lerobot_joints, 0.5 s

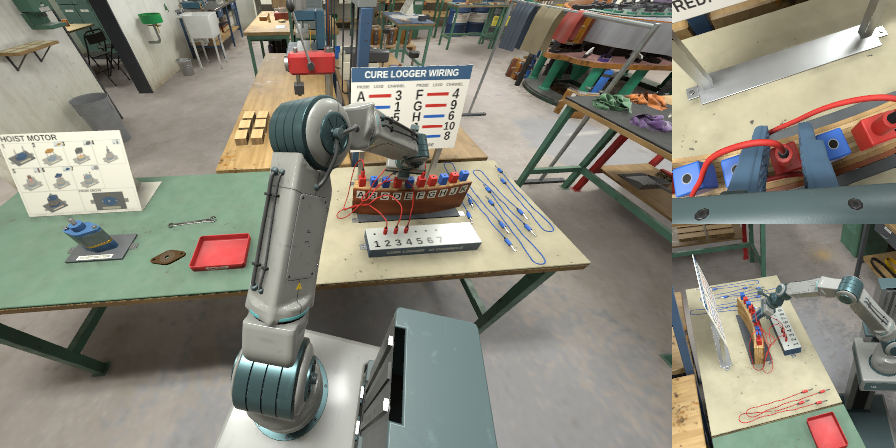R joints 87 37 -34 91 71 35 -74, -115 -664 188, 4 -66 -75, -100 -5 0, 22. Torso joints 530. Base. Head -77 47. Camera -59 72 681, 15 -66 -73, -97 -22 0
{"j1.pos": 86.5, "j2.pos": 36.7, "j3.pos": -33.6, "j4.pos": 91.2, "j5.pos": 71.0, "j6.pos": 34.8, "j7.pos": -74.4, "grip.pos": 20, "t1.pos": 529.7, "forward.pos": 0.0, "left.pos": 0.0, "turn_left.pos": 0.0, "pan.pos": -77.0, "tilt.pos": 47.0}

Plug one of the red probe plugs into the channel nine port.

{"j1.pos": 85.4, "j2.pos": 33.1, "j3.pos": -34.9, "j4.pos": 95.4, "j5.pos": 68.7, "j6.pos": 35.0, "j7.pos": -74.4, "grip.pos": 20, "t1.pos": 529.7, "forward.pos": 0.1, "left.pos": 0.0, "turn_left.pos": 0.0, "pan.pos": -77.0, "tilt.pos": 47.0}
